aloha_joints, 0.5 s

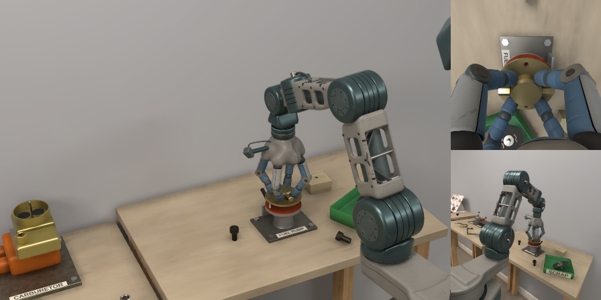R joints 14 1 18 100 0 62 52, 605 -143 113, 0 0 -100, 39 -92 0, 41, tips 0 -29 157, 30 0 157, 0 31 157, -30 0 157. Torso joints 590. Base. Camera -460 1125 1142, 62 -62 -48, -72 -69 -4
[0.248, 0.018, 0.313, 1.742, -0.003, 1.078, 0.907, 0.26, 0.000, -0.029, 0.157, 0.030, 0.000, 0.157, 0.000, 0.031, 0.157, -0.030, 0.000, 0.157, 0.590, 0.000, 0.000, 0.000]

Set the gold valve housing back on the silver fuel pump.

[0.248, 0.019, 0.326, 1.753, -0.002, 1.053, 0.906, 0.16, 0.000, -0.016, 0.151, 0.008, 0.001, 0.147, 0.000, 0.008, 0.147, -0.008, 0.001, 0.147, 0.590, 0.000, 0.000, 0.000]
